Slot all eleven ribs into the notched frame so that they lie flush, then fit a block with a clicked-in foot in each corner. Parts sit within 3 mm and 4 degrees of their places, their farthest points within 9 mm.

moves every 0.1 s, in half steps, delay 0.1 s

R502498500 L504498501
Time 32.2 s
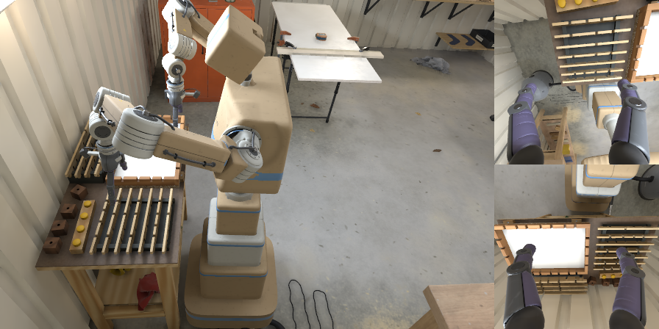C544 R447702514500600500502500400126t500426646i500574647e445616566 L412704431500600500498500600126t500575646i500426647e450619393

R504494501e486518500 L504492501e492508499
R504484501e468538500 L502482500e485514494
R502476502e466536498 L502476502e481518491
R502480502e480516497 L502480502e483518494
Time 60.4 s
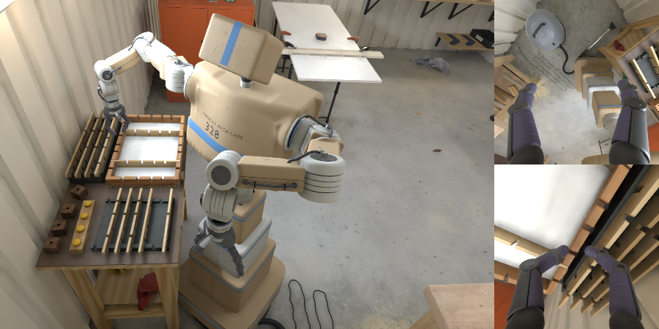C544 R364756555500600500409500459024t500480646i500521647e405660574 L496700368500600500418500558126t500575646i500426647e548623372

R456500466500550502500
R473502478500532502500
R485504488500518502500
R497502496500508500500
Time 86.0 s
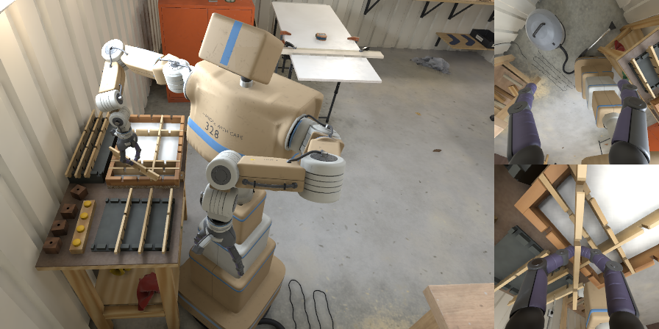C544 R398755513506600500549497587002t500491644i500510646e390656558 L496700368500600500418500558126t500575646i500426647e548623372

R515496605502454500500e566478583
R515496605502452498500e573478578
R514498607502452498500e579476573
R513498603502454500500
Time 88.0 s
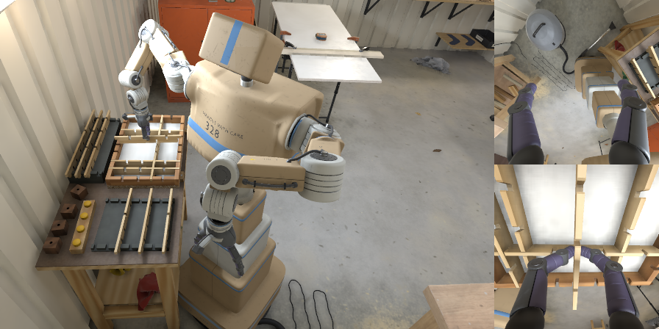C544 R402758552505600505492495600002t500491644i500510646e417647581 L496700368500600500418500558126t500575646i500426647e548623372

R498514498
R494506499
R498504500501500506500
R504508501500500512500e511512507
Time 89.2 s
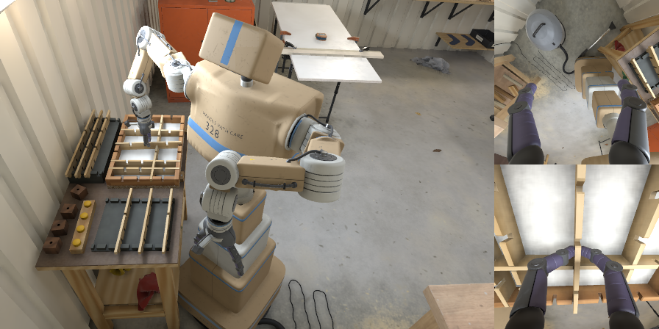C544 R402767552500600506492494600002t500492644i500510645e413653580 L495700368500600500418500558126t500575646i500426647e548623372

R504510501t500529481i500455465
R504522501t500530480i500454463
R504524501
R504520502
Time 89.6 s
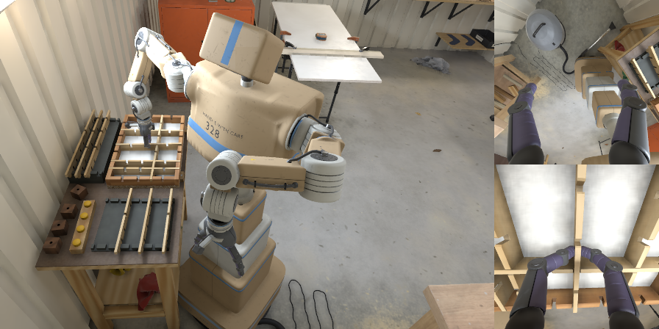C544 R402770552500600506492494600001t500492644i500510645e412654579 L496700368500600500418500558126t500575646i500426647e548623372

R502514502
R502516502t500531479
hold
R502514502
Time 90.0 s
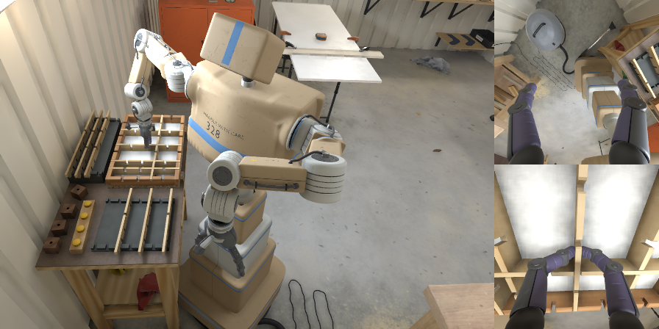C544 R402771551499600506492494599001t500493643i500511645e410655578 L496701367500600500418500558126t500575646i500426647e548623372

hold
hold
R502504502t500516492i500472486e503506504
R502494502498500500500t500499500i500499500
R502484502t500498500i500501500
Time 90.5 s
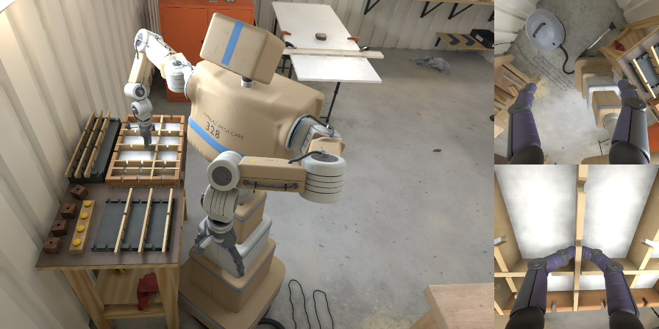C544 R402771552499600506492494600002t500492644i500511646e411655578 L496701368500600500418500558126t500575646i500426647e548623372

R502470502496500499500t500497500i500503500
R496442501494506499500t500493500i500507500
R484422502492516501500t500490501i500508500
R458434501494538501500i500506500e519470509
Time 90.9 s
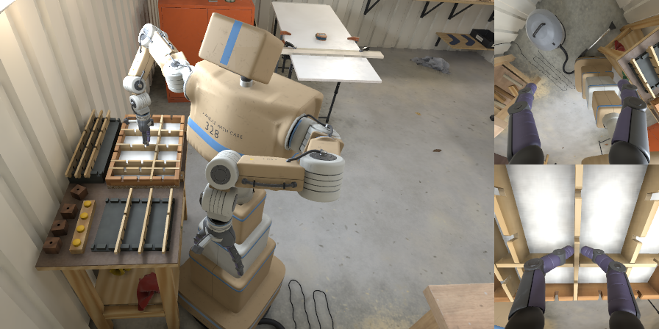C544 R400760552500600502497498600017t500484644i500517646e418648582 L496700368500600500418500558126t500575646i500426647e548623372

R431460501496558499500t500496501e491496495
R415482499498568500500t500499501e468514484
R413494499500570500500e457518476
R413498499500570500500e450520469
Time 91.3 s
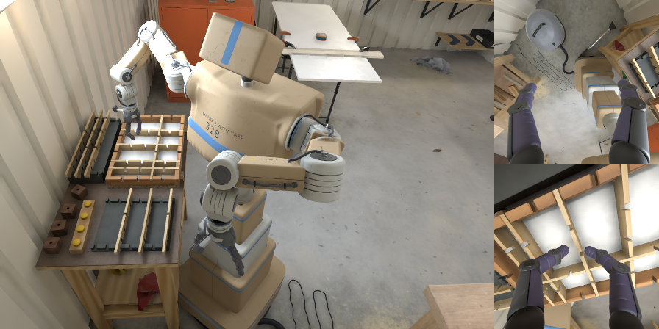C544 R386755552500600499536501593024t500480646i500520646e416649581 L496700368500600500418500558126t500575646i500426647e548623372

R415498499500570500500t500499500e452524468
R415498499502570502500
R415498499502570502500
R417498499502570502500
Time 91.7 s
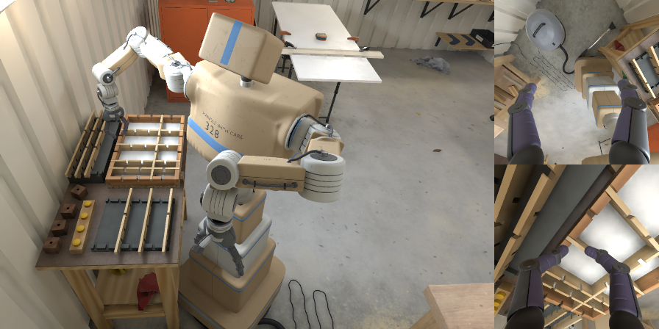C544 R367756552500600499578500562025t500479646i500520646e406653575 L496700368500600500418500558126t500575646i500426647e548623372

R417498499500568500500
R430498499500558500500
R442500499502548502500
R464502501502532502500
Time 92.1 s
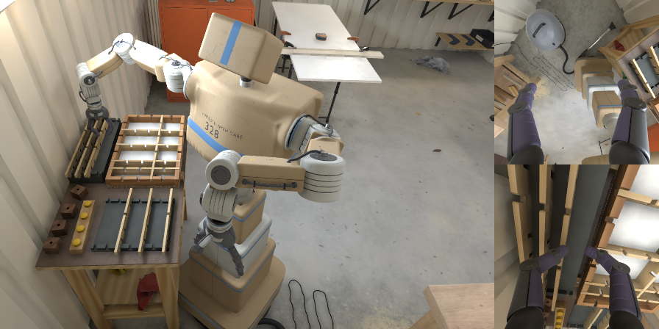C544 R350756552501600499598499521025t500479646i500520646e395656564 L495700368500600500418500558126t500575646i500426647e548623372

R480504501502518502500
R494502503502508502500
hold
hold
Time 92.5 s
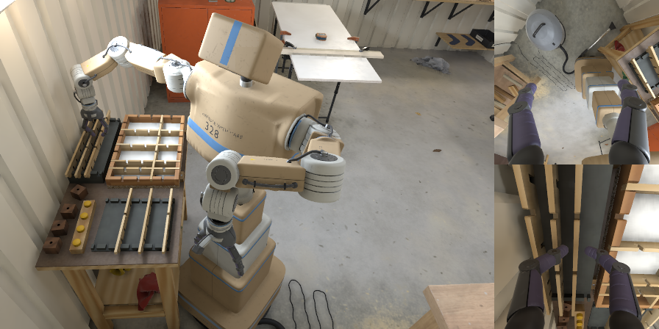C544 R345758552500600500600500508025t500479646i500520646e391657559 L496700368500600500418500558126t500575646i500426647e548623372

hold
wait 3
R504496499
hold
hold
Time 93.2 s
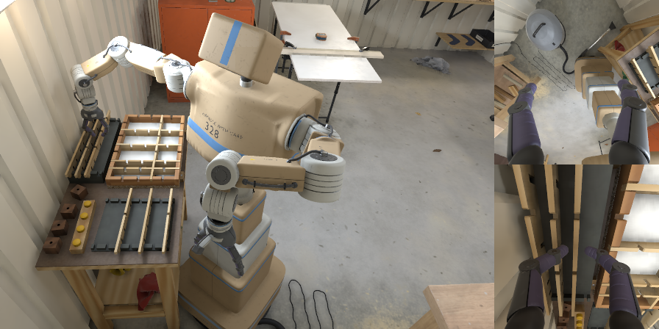C544 R345758552500600500600500508025t500479646i500520646e391657559 L496700368500600500418500558126t500575646i500426647e548623372

hold
R502512498t500504500i500496500
R502526498
R502526500t500504500
R502520500t500504500i500496500
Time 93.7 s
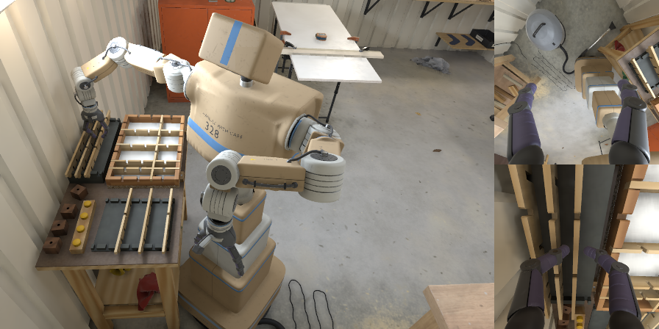C544 R345761551500600500600500508020t500481646i500518646e390658558 L496700368500600500418500558126t500575646i500426647e548623372

R504508501t500504500i500496500
Rt500504500i500496500
Rt500504500i500496500
Rt500504500i500496500
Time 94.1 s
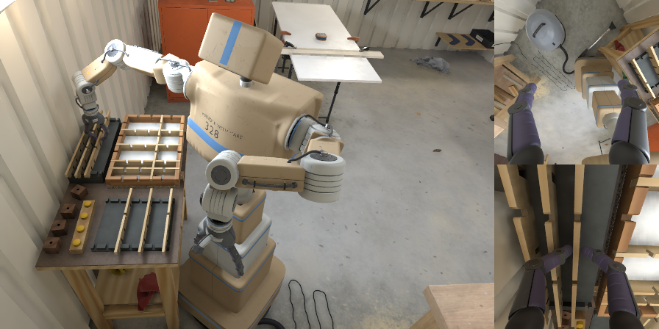C544 R345764551500600500600500508011t500486646i500514646e389658556 L496700368500600500418500558126t500575646i500426647e548623372

Rt500504500i500496500
R502494500t500501500i500499500
R502484500498500500500t500512494i500482491
R504470501t500523486i500466478
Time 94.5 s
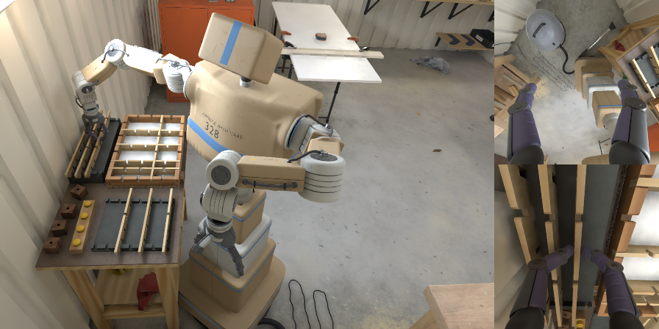C544 R345763551500600500600500508005t500489646i500511646e389658557 L496700368500600500418500558126t500575646i500426647e548623372

R512452502496500499500t500530480i500457468
R526440503494500499500i500459469
R558454505497500496500t500528482i500458469e540494552
R588474507499500494500e551498559
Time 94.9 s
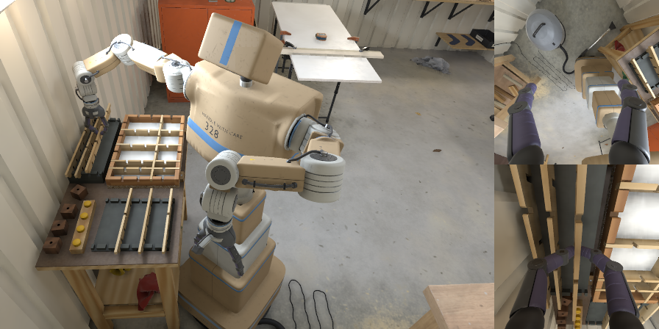C544 R349754552500600497600500508002t500491644i500510645e393656562 L496700368500600500418500558126t500575646i500426647e548623372

R604490509499500494500e559500560
R608498510499500494500
R610502510
R612504510
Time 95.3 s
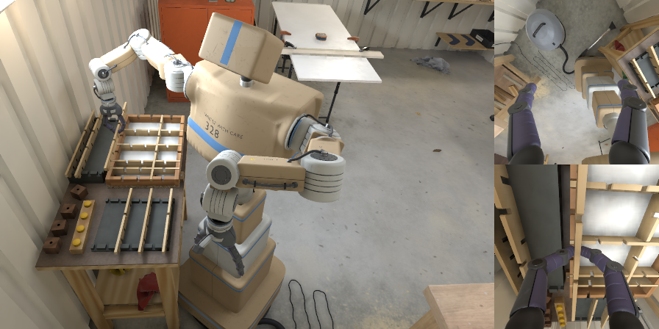C544 R370752553504600497600496508002t500491644i500510645e407655575 L496700368500600500418500558126t500575646i500426647e548623372

R608506510
R610506510e572498538
R610506510e577502532
R608506510
